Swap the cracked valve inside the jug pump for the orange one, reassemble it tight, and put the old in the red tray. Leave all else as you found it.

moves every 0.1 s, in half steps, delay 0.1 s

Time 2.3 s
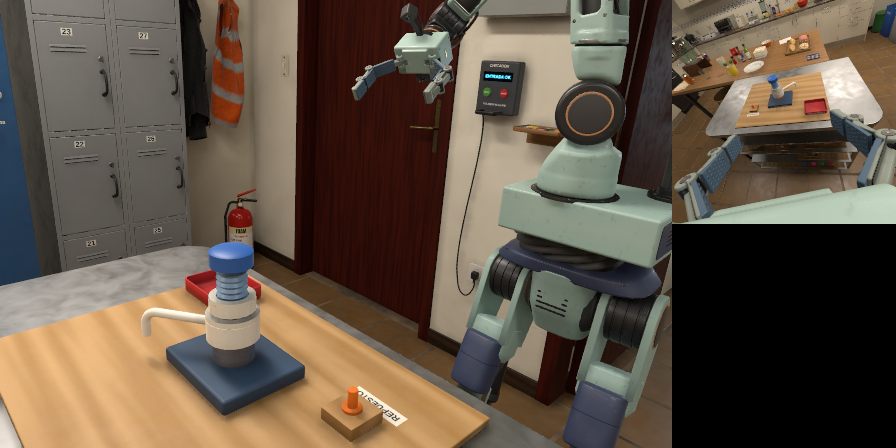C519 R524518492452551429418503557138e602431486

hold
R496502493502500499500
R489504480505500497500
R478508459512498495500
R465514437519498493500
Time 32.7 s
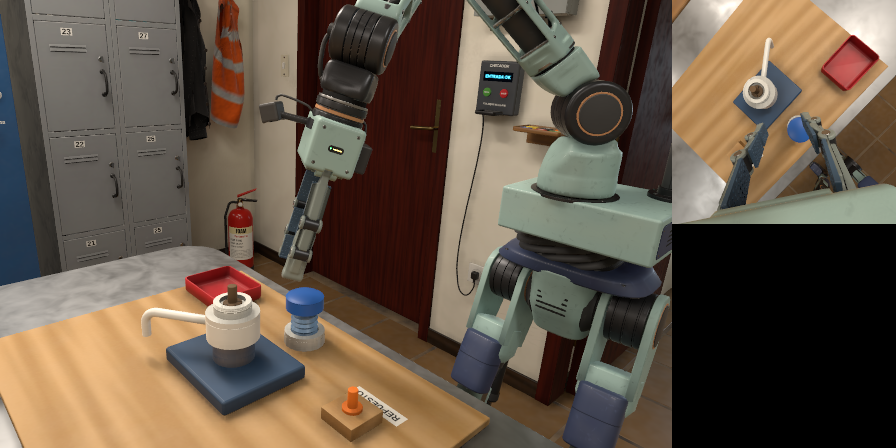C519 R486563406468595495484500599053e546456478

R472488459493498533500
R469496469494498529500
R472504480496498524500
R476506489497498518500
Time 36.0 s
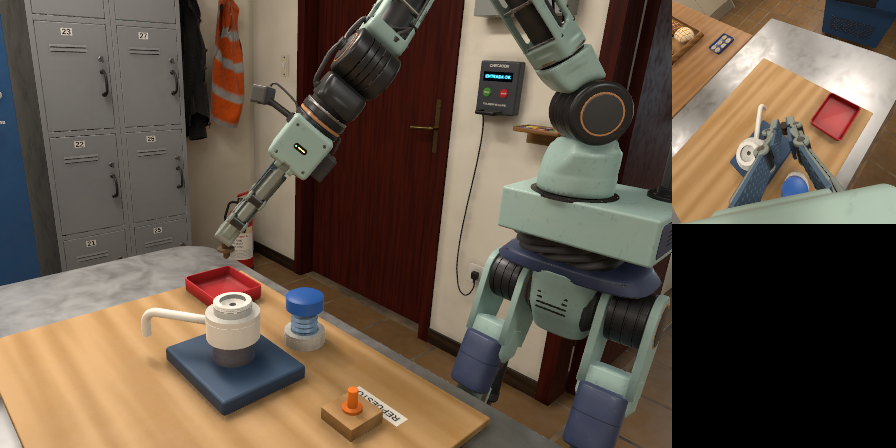C519 R464559420438578499499501600011e552451474

R477538585502516499500
R477546577500512500500
R480552573500512500500e475522522
R482552568500512500500e473526522
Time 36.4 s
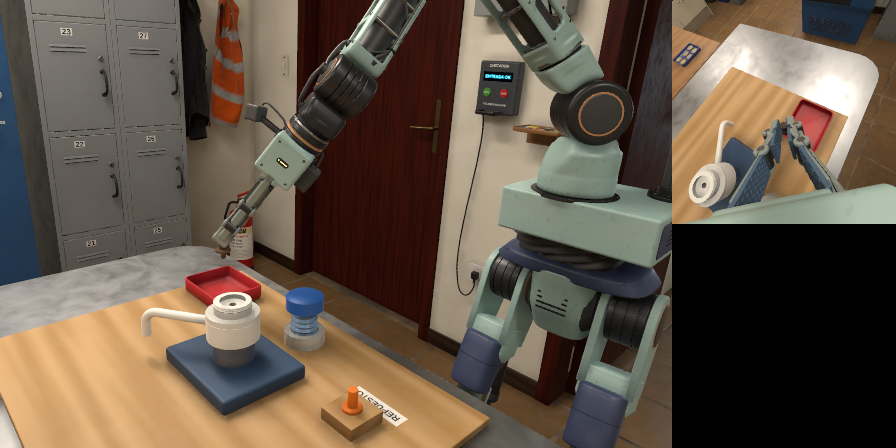C519 R458568439438579506511500599011e550453478

R486540550500510500500e479522515
R491528533
R496514514
R499504504
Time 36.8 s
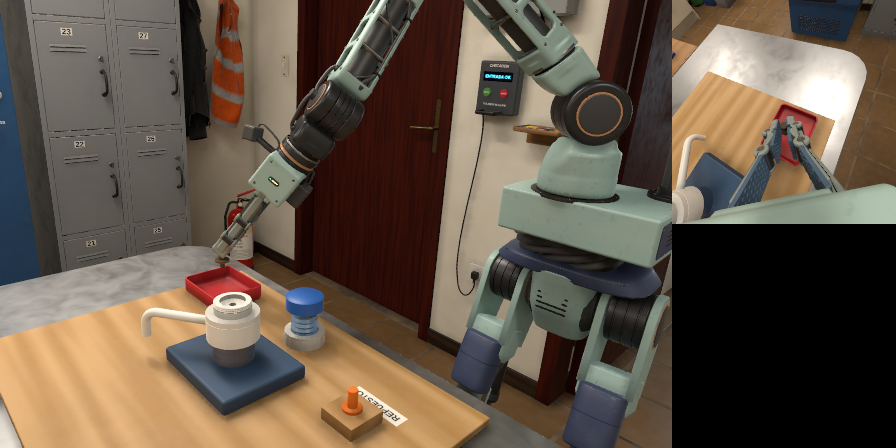C519 R456576448439579510516500599011e545458482

hold
hold
R500514500500502500500
R501530498
R501542498
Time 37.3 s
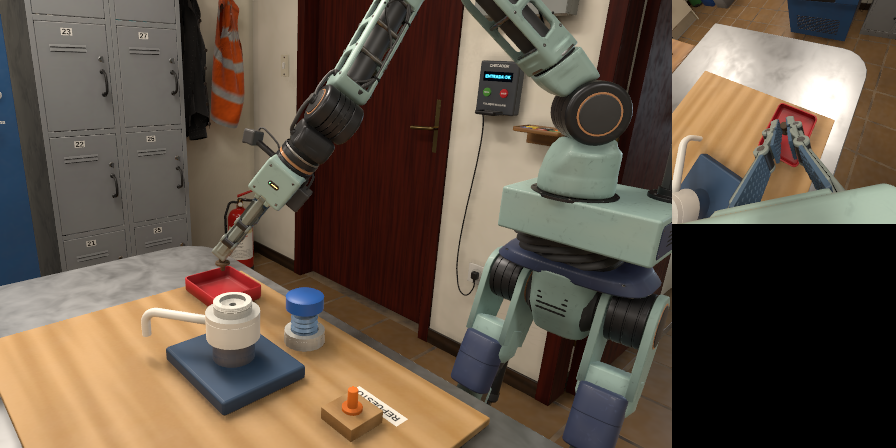C519 R456578449439579510517500599011e544459482

R502544501
R502536501
R500522500
R500510500
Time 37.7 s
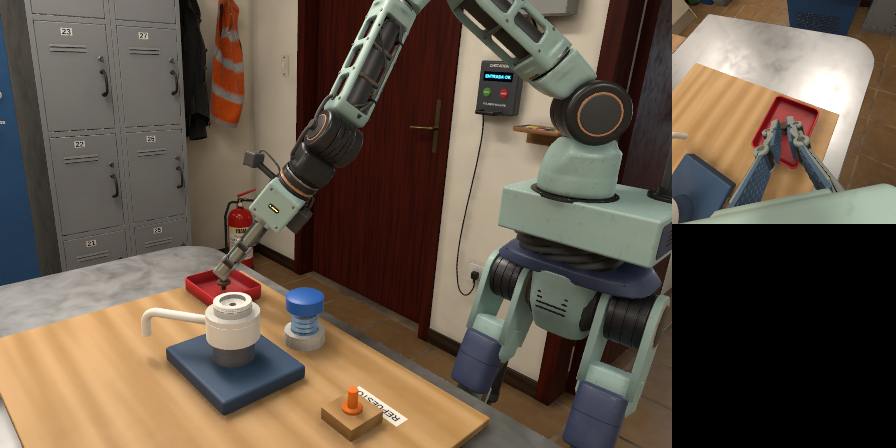C519 R456586448439579510517500599011e540464481

R500502500500500500523
hold
hold
hold
